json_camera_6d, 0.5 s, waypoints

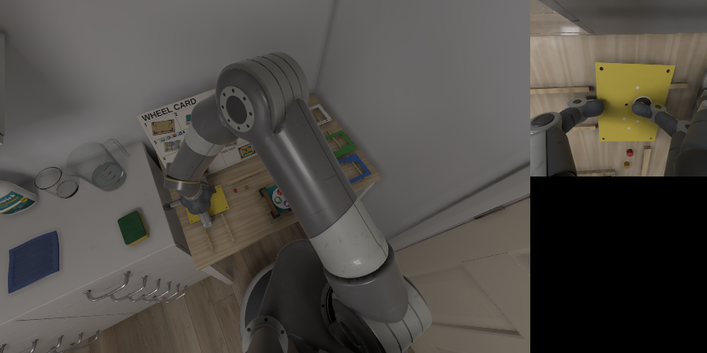R -222 120 897, -1 43 90, -38 -84 40, 41, tips 0 -34 158, 30 125 157, 0 30 160, -30 125 157. Base. Head 20 62. Camera 860, 0 -47 -88
{"arm": {"position": [-0.222, 0.120, 0.897], "rotation": [-0.926, 0.336, -0.171, -0.377, -0.837, 0.397], "gripper": 0.041, "thumb": [0.000, -0.034, 0.158], "index": [0.030, 0.125, 0.157], "middle": [0.000, 0.030, 0.160], "ring": [-0.030, 0.125, 0.157]}, "base": [0.000, 0.000, 0.000], "head": [0.354, 1.085]}

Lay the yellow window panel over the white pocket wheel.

{"arm": {"position": [-0.222, 0.119, 0.895], "rotation": [-0.926, 0.336, -0.171, -0.377, -0.837, 0.397], "gripper": 0.024, "thumb": [0.000, -0.032, 0.157], "index": [0.030, 0.118, 0.163], "middle": [0.000, 0.025, 0.159], "ring": [-0.030, 0.118, 0.163]}, "base": [0.000, 0.000, 0.000], "head": [0.354, 1.085]}
